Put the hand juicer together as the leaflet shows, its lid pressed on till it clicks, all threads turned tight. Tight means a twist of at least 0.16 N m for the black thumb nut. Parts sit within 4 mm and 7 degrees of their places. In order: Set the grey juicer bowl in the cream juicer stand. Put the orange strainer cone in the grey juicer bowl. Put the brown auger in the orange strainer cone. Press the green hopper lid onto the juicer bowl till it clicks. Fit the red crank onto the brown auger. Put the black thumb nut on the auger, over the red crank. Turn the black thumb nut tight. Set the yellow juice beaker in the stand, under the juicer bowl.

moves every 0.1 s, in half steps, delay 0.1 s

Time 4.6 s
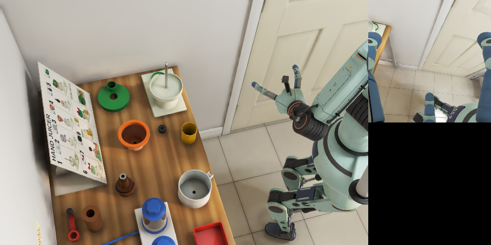C560 R588799460483548586598520508142t500418647i571541647m429541647e648709445

hold
B503501501
B512503503
B523506505
B534509507
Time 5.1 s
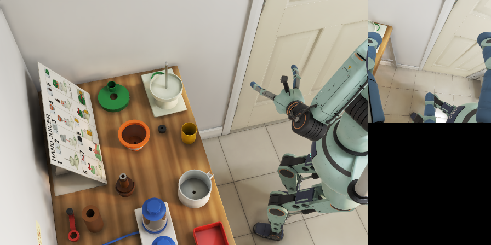C560 R585799460482548586597520509142t500418647i571541647m429541647e646709446

B544512510
B553514512
B558515513
B562517514
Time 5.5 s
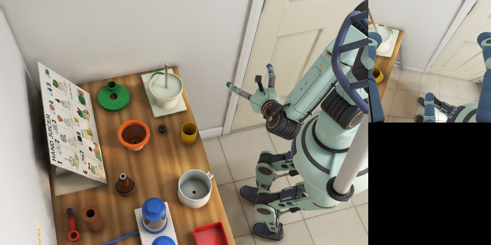C560 R564799460479548585597520512142t500418647i571541647m429541647e628709447

B563517514
B562517514
B558516513
B553514512
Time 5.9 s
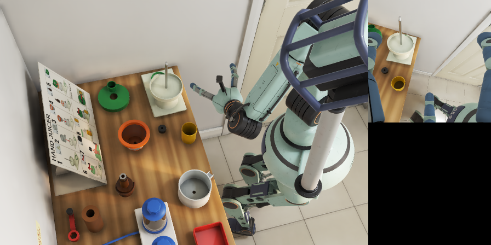C560 R531799459476548584597520517142t500418647i571541647m429541647e593709449

B546512510
B537510508
B527507506
B516504504
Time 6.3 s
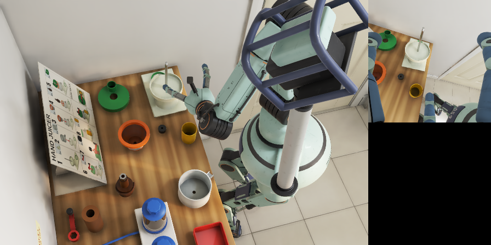C560 R513799458474548584596520519142t500418647i571541647m429541647e575709449

hold
hold
B500500500
R502506499e500506500
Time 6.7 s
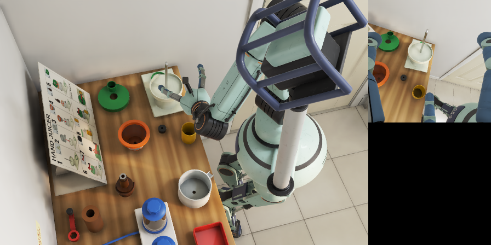C560 R512799458473548583596520519142t500418647i571541647m429541647e573709449

R497522499e500520500
R500538500e499538503
R504546500500500500500e499548503
R502548499e496548501
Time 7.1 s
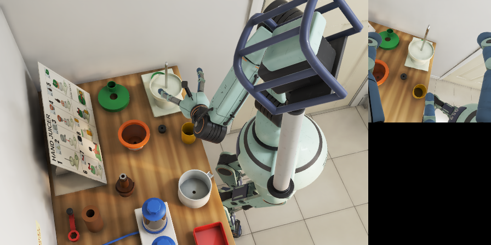C560 R512807458473548583596520519142t500418647i571541647m429541647e573716449

R498546501e498544501
R496542501e499542503
R500536500e501540504
R500536500e501540504
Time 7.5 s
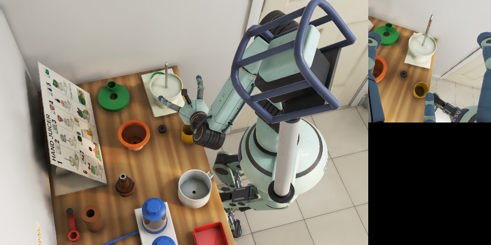C560 R512816458473548583596520519142t500418647i571541647m429541647e572723449

R498536501e501540504
R498528501e505538507
R500514500e505524507
hold
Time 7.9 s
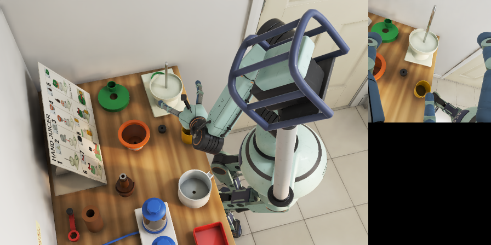C560 R512822458473548583596520519142t500418647i571541647m429541647e573732451

hold
hold
hold
R504506488488504507500
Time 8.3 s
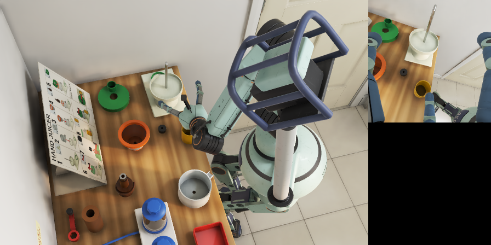C560 R512822458473548583596520519142t500418647i571541647m429541647e573733451

R507512475474508515500
R508516467456514520500
R510518461443520523500
R510518461432526525500
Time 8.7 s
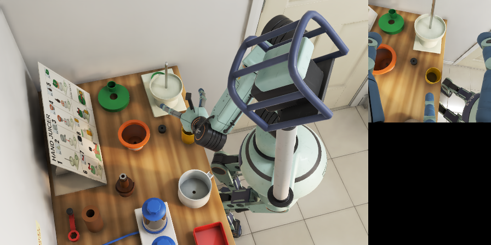C560 R513826450473568569593536501142t500418647i571541647m429541647e580732457

R511520463425530524500
R512520465426534519500
R512518465427538517500
R509518464427544512500
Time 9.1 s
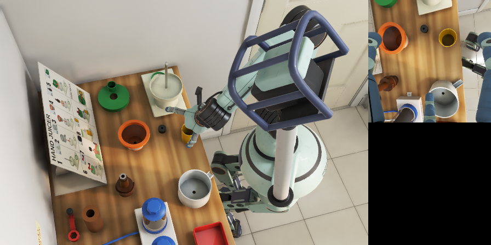C560 R516831441473591530581538456142t500418647i571541647m429541647e597733465

R509518464432548508500
R509520464441556504500
R510522459448562499500
R510524455460568497500
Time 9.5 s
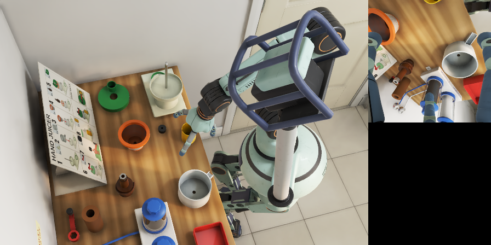C560 R518835433475597500557515419142t500418647i571541647m429541647e604733463

R512526454472572494500
R514528454478574489500
R513528452480574487500
R511530452484574483500
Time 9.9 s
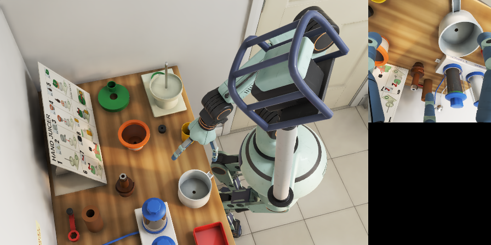C560 R520840423477597493505494400142t500418647i571541647m429541647e600733463

R510534451487576479500
R510538451491578478500
R510544451495578476500
R509552453500572478500
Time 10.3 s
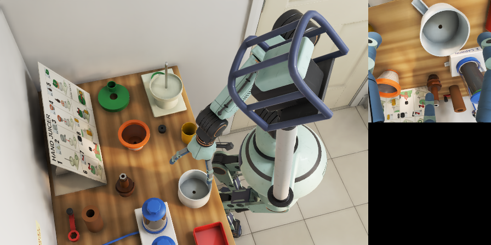C560 R523848412489599495449490415142t500418647i571541647m429541647e586732459

R507556458503564481500
R507554474504544488500
R504544490502526495500
R502526499501512497500
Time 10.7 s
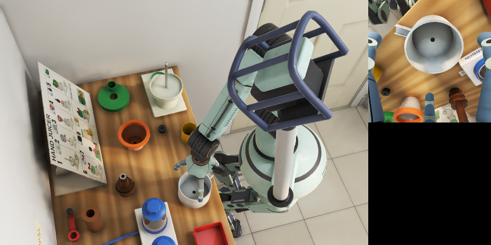C560 R525860405500600500418500442142t500418647i571541647m429541647e569734448

hold
hold
hold
R495518493t500505500i496498500m504498500
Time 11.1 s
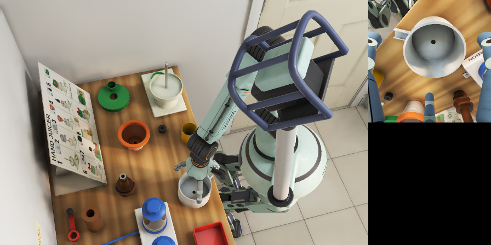C560 R525862405500600500416500445142t500418647i571541647m429541647e566735446

R488538487
R489546489t500504500i496498500m504498500
R497542497499500503500t500505501i493496502m507496502
R502524499t500501500i499499500m501499500
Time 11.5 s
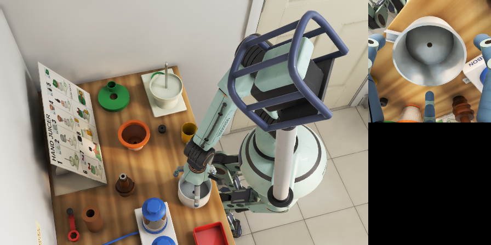C560 R523871403500600500416500445135t500424647i565538647m435538647e558738440

R502508499t500506501i492495502m509495502
Rt500498499i502501499m498501499
hold
Rt500502499i500500498m500500498
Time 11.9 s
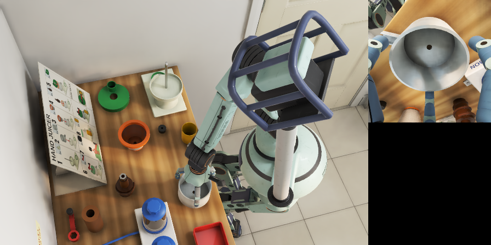C560 R523872403499600500416499445132t500425647i563537648m437537648e557738439

Rt500505500i498499499m502499499
Rt500506500i497498499m503498499
Rt500504500i496498500m504498500
Ri496498500m504498500
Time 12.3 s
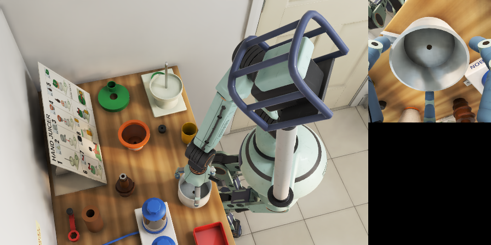C560 R523872403499600500416499445122t500431647i560535647m440535647e557738439

Rt500502500i495497500m505497500
Rt500502500i496497500m504497500
Rt500503500i499500500m500500501
Rt500503501i494497501m506497501
Rt500512501i481490501m519489501
Rt500521501i470482499m531482498
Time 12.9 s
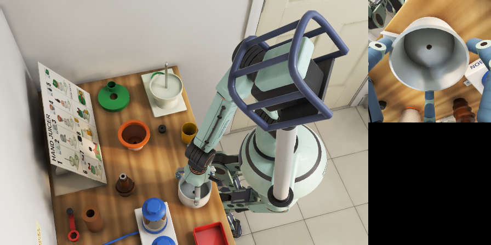C560 R523872403499600500416499445114t500434647i556532647m444532647e557738439

Rt500524500i467481497m533482497
R500498500t500524500i468482497
R499482503500498500500
R498462505500496500500
R494438517500492500500
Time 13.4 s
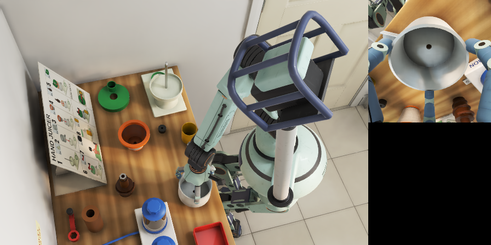C560 R523868404499600500417499444112t500435647i555531647m445531647e560737442

R487422533500486500500
R480416553500480500500
R476416568500474500500
R472422576500472500500
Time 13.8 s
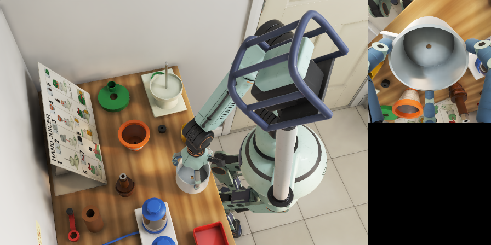C560 R519850414499600499426499432112t500435647i555531647m445531647e575733453

R470428581502470499500
R469430584502468499500
R468430586502466499500
R470434586503464501500
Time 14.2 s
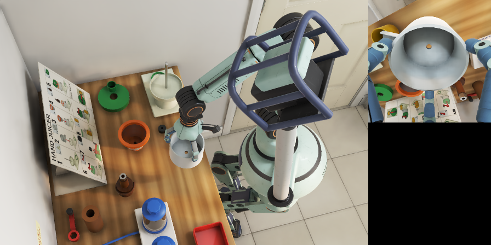C560 R514836430500600499442499419112t500435647i555531647m445531647e585732455

R468434586503464501500
R467432589502464499500
R469434588502464499500
R467432589503464501500
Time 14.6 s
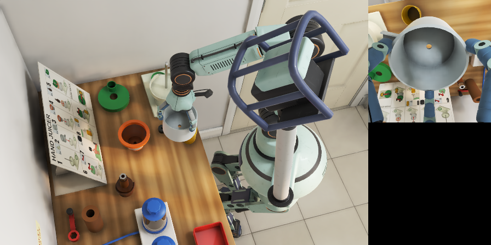C560 R506820451500600499469499405112t500435647i555531647m445531647e589731452

R467434589503468501500
R467436589502470499500
R468440591502472499500
R469450588503476501500
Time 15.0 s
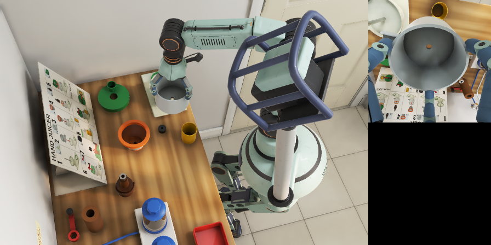C560 R500806470500600499492499400112t500435647i555531647m445531647e583731450

R470462581503480501500
R478490558502488499500
R485512538500492500500
R492514518
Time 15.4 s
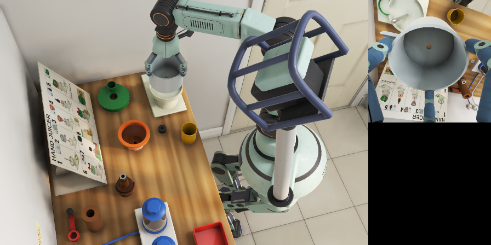C560 R495802484500600499504499400112t500435647i555531647m445531647e575733452

hold
hold
hold
R502498521
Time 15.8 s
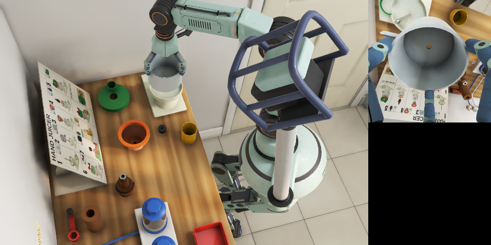C560 R494803484500600499504499400112t500435647i555531647m445531647e574733452

R503498544503502501500
R502500564
R502500570502502499500
R503500561
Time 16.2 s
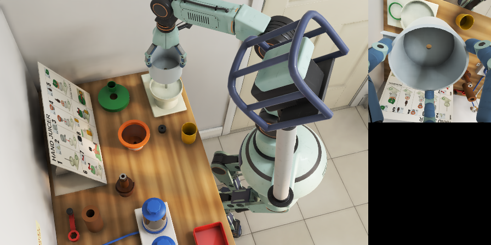C560 R495803497500600500503500400112t500435647i555531647m445531647e570734455

R502502547502502499500
R502506532
R502510521
R500514511
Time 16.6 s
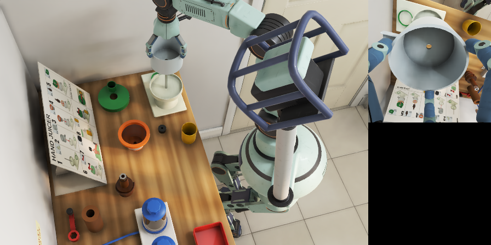C560 R495804504500600500502500400112t500435647i555531647m445531647e568735457

R499518503
R500520500
R500522500
R500528500
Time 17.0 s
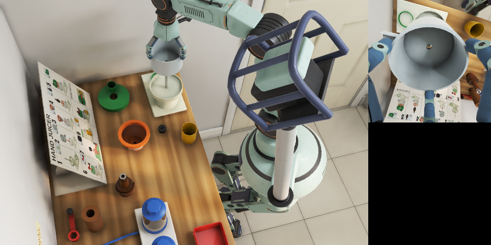C560 R495809505500600501502501400112t500435647i555531647m445531647e567735457

R500536500
R502552499
R502568499
R500576500
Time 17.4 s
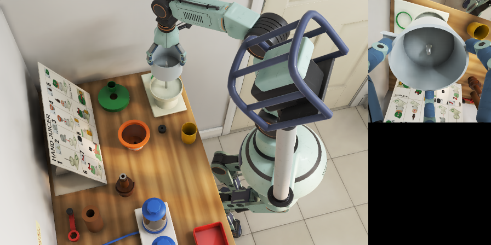C560 R495818505500600501502501400112t500435647i555531647m445531647e566735458

R500576500
R500576500
R502574499
R502566499
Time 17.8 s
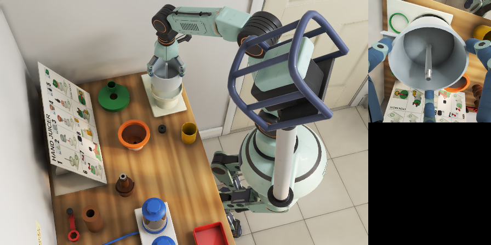C560 R495838505500600501502501400112t500435647i555531647m445531647e560737462

R500554500
R500538500
R500524500
R500512500
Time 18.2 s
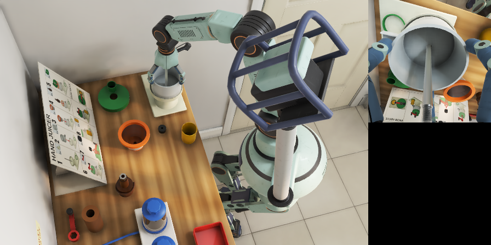C560 R495847505500600501502501400112t500435647i555531647m445531647e557739464

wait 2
R502498499
Rt500518501i476486499m524487499
R500498500t500506501i492495501m508496501
R500498500t500499500i501501500m499501500
R500498500t500497500i503502500m497502500
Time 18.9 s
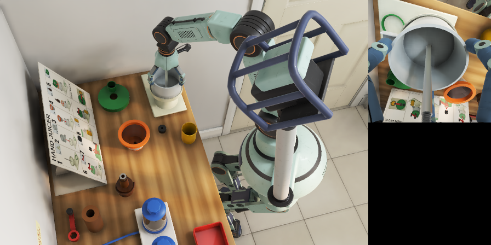C560 R495847505500600501502501400115t500433647i557532647m444532647e557739464

R500494500t500495500i504502500m496502500
R500482500t500484499i514508500m486508500
R499468498501500502500t500489500
R492448486503498507500
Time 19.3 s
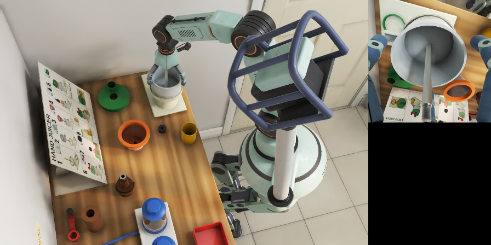C560 R495843505500600501502501400142t500419647i570540647m431539647e559738463

R483438468507492512500t500498500
R466460438512486523500t500499500
R454490413513480533500
R448514404511476532500
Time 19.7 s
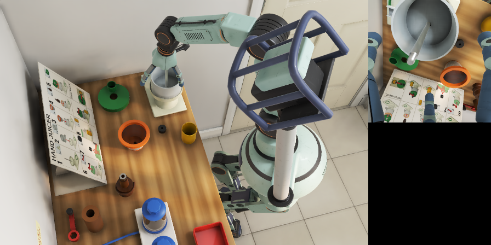C560 R489835495486599507509508401142t500418647i572541647m429541647e566735457

R446526403508474525500
R444534404502474510500
R445540408498474494500
R444546410495474478500
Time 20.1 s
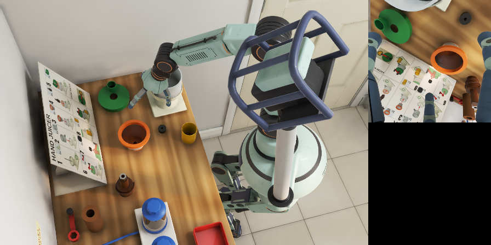C560 R476841472473596506529514405142t500418647i572541647m429541647e565735454

R446552414494476468500
R454562428494478468500
R465568445495484472500
R480560467497490482500
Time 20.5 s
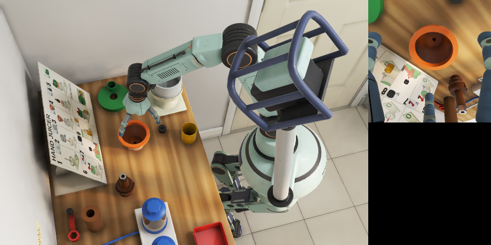C560 R467852457494600501544504410142t500418647i572541647m429541647e548742454

R493546488499494492500
R499526498
hold
hold
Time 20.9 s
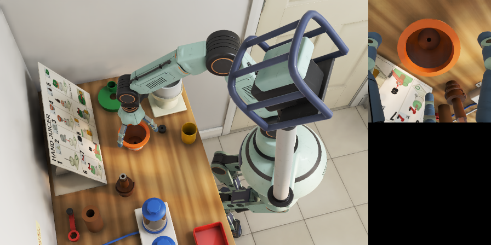C560 R466861454500600500548500412142t500418647i572541647m429541647e537749453

hold
R500520500t500505500i495498500m505498500
R498542501
R498548501t500504500
R500544500t500502501i497498501m503498501
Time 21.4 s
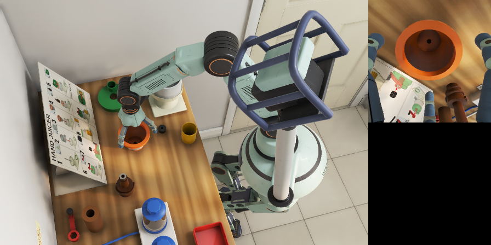C560 R465865454500600500548500412139t500422647i567539647m433539647e535750454

R500526500t500510502i487492503m513492503
Rt500502500i496498501m504498501
Rt500507501i489494502m511494502
Rt500495498i507504497m493504497
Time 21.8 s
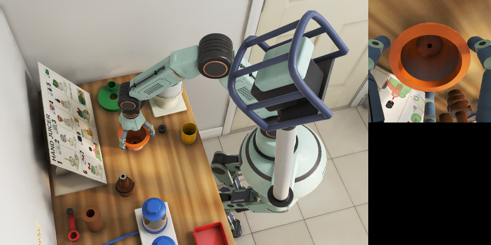C560 R465871454500600500548500412122t500429648i559534649m441534649e532753454

R500500500498500501500t500501498i502501497m497501497
Rt500502499i506504498m493504498
Rt500506499
Rt500506500i503502500
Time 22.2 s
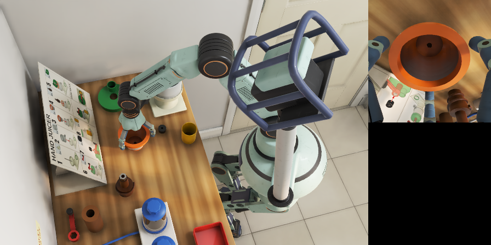C560 R465871454500600499548500412128t500430647i563536647m437536647e532753454

hold
hold
hold
Rm499500500
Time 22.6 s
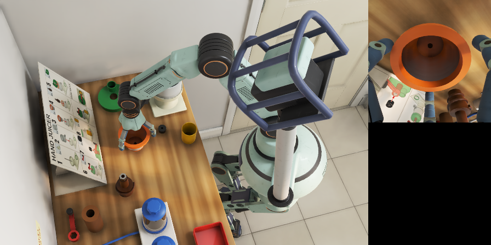C560 R465871454500600499548500412128t500435647i565538647m434538647e532753454

Rt500499500
Ri496497501m504498501
Rt500507501i485491503m516491503
Rt500518501i472484503m528484503
Rt500524500i467481500m534481500
Rt500523499i469482499
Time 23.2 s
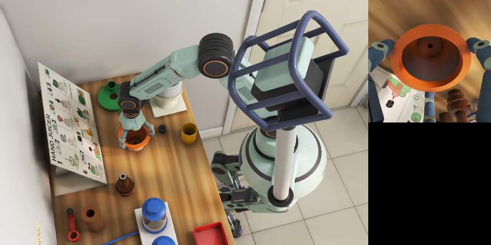C560 R465871454500600499548500412112t500438648i557533649m443532649e532753454

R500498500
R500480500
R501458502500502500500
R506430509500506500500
